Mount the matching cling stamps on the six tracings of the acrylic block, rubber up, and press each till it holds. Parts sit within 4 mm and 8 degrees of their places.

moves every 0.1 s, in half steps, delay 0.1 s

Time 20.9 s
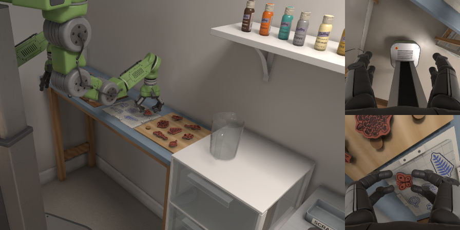C529 R488686606500600501404500471036t518474631i518525631m482525631r482474631e444634543 L385657588500600500595500468126t518574647i518426647m482426647r482574647e328620543

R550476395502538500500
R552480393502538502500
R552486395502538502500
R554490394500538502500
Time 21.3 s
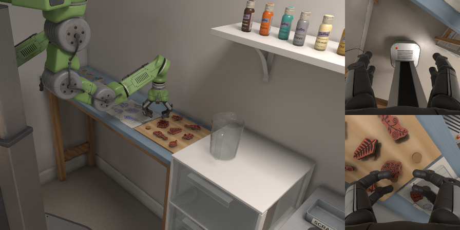C529 R498681585500600503400500497040t518472631i518528631m482528631r482472631e444634531 L385657588500600500595500468126t518574647i518426647m482426647r482574647e328620543

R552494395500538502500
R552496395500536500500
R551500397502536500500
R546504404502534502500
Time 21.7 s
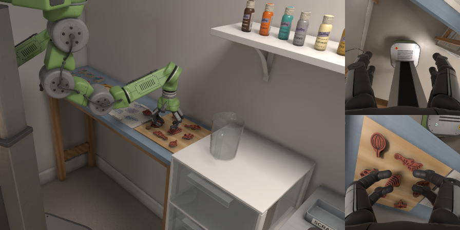C529 R511679561500600505404498528040t518472631i518528631m482528631r482472631e444634524 L385657588500600500595500468126t518574647i518426647m482426647r482574647e328620543

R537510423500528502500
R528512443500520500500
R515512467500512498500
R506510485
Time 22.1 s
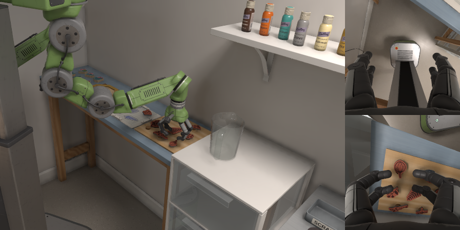C529 R519682546499600507411496545040t518472631i518528631m482528631r482472631e447634520 L385657588500600500595500468126t518574647i518426647m482426647r482574647e328620543

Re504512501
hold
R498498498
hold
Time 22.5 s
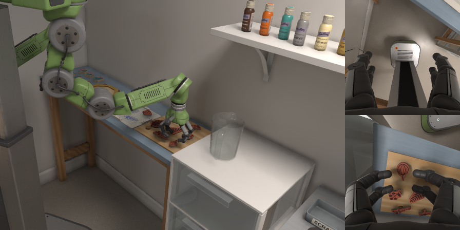C529 R520683545500600507411497546040t518472631i518528631m482528631r482472631e447635519 L385657588500600500595500468126t518574647i518426647m482426647r482574647e328620543

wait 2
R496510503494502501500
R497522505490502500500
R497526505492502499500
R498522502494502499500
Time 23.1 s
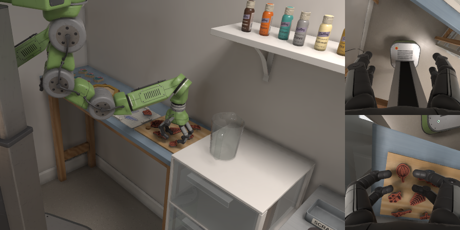C529 R519685545500600503412498547040t518472631i518528631m482528631r482472631e447636520 L385657588500600500595500468126t518574647i518426647m482426647r482574647e328620543

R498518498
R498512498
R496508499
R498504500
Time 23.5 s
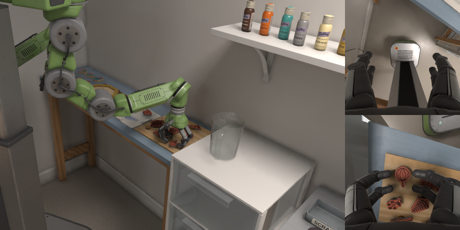C529 R519690545500600500412500548040t518472631i518528631m482528631r482472631e447637521 L385657588500600500595500468126t518574647i518426647m482426647r482574647e328620543

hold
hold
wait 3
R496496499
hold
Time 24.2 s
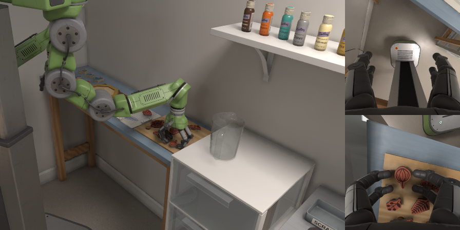C529 R519690545500600500412500548040t518472631i518528631m482528631r482472631e447637521 L385657588500600500595500468126t518574647i518426647m482426647r482574647e328620543

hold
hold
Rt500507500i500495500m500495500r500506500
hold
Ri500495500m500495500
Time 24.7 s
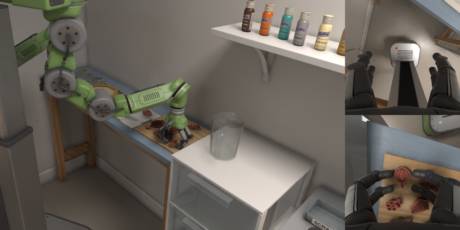C529 R519690545500600500412500548034t518476631i518525631m482525631r482474631e447637521 L385657588500600500595500468126t518574647i518426647m482426647r482574647e328620543

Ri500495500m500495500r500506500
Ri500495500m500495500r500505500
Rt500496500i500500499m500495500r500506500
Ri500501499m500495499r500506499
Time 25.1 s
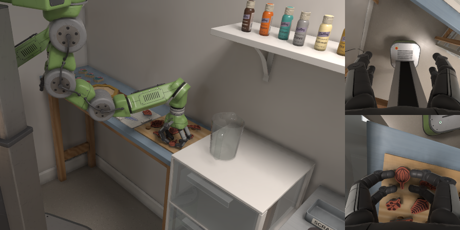C529 R519690545500600500412500548027t518478631i518521631m482519631r482481631e447637521 L385657588500600500595500468126t518574647i518426647m482426647r482574647e328620543

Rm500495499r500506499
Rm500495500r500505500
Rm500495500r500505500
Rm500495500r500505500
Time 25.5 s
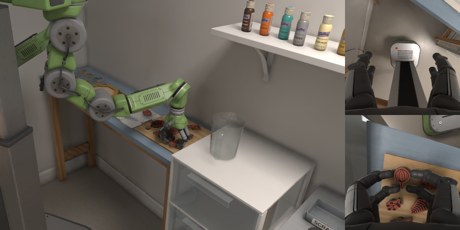C529 R519690545500600500412500548032t518475631i518522630m482514630r482487631e447637521 L385657588500600500595500468126t518574647i518426647m482426647r482574647e328620543

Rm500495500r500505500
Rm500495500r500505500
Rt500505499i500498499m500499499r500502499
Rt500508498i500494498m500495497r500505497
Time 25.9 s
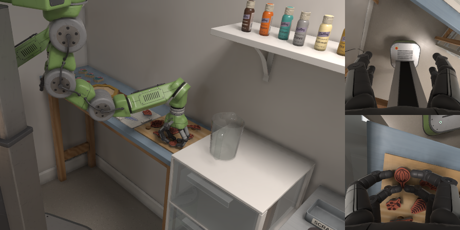C529 R519690545500600500412500548032t518475631i518523630m482510631r482491632e447637521 L385657588500600500595500468126t518574647i518426647m482426647r482574647e328620543

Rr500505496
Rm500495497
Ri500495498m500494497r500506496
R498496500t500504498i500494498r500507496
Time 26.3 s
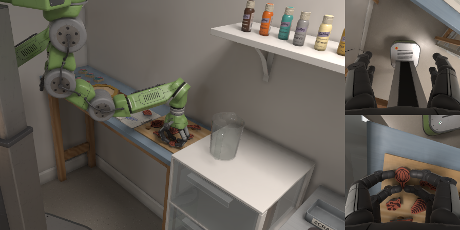C529 R519690545500600500412500548026t518479631i518521630m482510630r482491631e447637521 L385657588500600500595500468126t518574647i518426647m482426647r482574647e328620543

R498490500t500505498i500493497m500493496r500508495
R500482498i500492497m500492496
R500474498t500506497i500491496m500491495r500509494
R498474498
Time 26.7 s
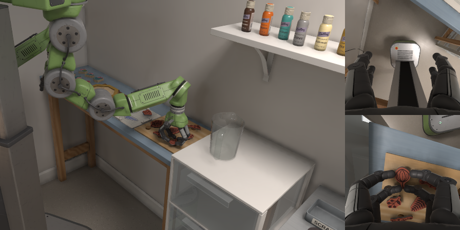C529 R519688545500600500412500548026t518479631i518521630m482510630r482491631e447637521 L385657588500600500595500468126t518574647i518426647m482426647r482574647e328620543

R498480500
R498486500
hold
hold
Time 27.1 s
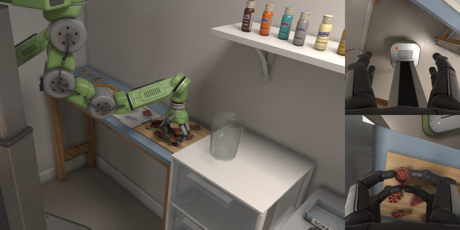C529 R519684546500600500412500548026t518480631i518521630m482510630r482491631e447635521 L385657588500600500595500468126t518574647i518426647m482426647r482574647e328620543

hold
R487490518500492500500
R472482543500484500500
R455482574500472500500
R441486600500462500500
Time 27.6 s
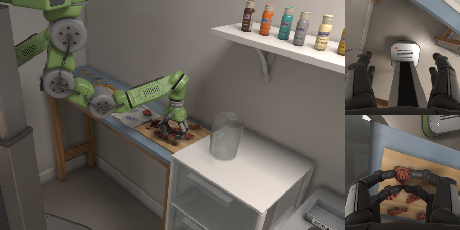C529 R517683550500600500410500543026t519480631i518521630m482510630r482491631e446634522 L385657588500600500595500468126t518574647i518426647m482426647r482574647e328620543

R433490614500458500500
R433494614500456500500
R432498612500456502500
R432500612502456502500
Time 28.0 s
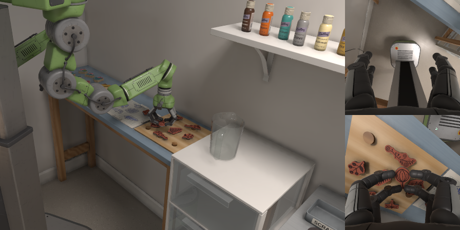C529 R504681572501600499401501514026t518480631i518521630m482510630r482491631e443634527 L385657588500600500595500468126t518574647i518426647m482426647r482574647e328620543

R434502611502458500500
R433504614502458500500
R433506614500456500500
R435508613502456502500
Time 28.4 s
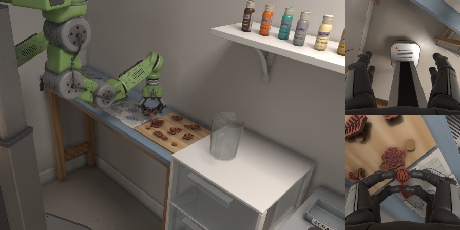C529 R491681593501600499401501486026t519480631i518521630m482510630r482491631e443633537 L385657588500600500595500468126t518574647i518426647m482426647r482574647e328620543

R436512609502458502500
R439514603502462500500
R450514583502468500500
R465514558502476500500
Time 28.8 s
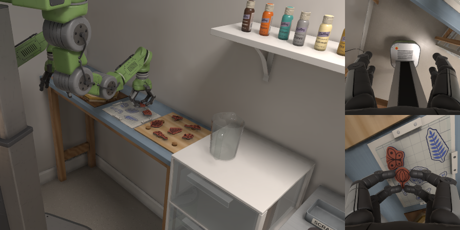C529 R476684620501600499411500453026t518480631i518521630m482510630r482491631e442630551 L385657588500600500595500468126t518574647i518426647m482426647r482574647e328620543

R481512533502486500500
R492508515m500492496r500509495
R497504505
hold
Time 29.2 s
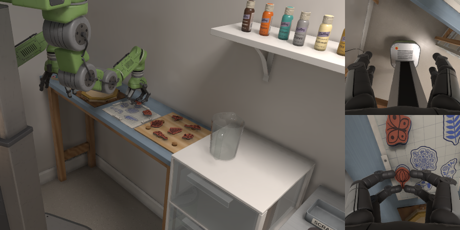C529 R471687629501600499418501443026t518480631i518521630m482510630r482491631e442628558 L385657588500600500595500468126t518574647i518426647m482426647r482574647e328620543

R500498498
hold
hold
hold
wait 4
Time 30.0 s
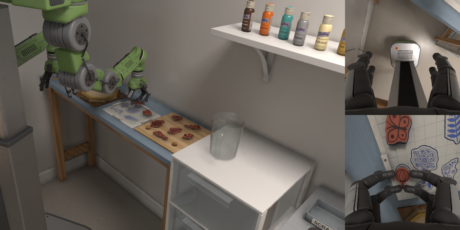C529 R471687629501600500417501444026t518480631i518521630m482510630r482491631e442629557 L385657588500600500595500468126t518574647i518426647m482426647r482574647e328620543

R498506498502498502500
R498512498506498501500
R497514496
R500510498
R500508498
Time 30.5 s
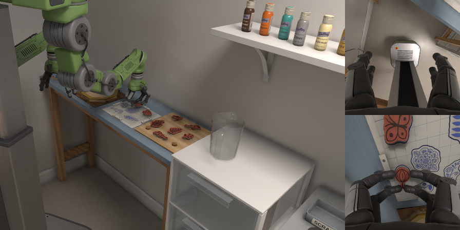C529 R470689629501600502418502443026t518480631i518521630m482510630r482491631e441630556 L385657588500600500595500468126t518574647i518426647m482426647r482574647e328620543

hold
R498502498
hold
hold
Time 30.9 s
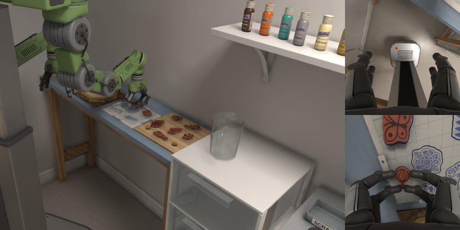C529 R471691629501600502418502443026t518480631i518521630m482510630r482491631e441631556 L385657588500600500595500468126t518574647i518426647m482426647r482574647e328620543

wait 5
Rt500503498i500495498m500496499r500505498
Rt500501500i500499500m500499500r500501500
R500494498t500499500i500501500m500501500r500499500
R498490498t500498500i500502500m500502500r500498500
R498488500498500500500t500497500i500503500m500503500r500497500
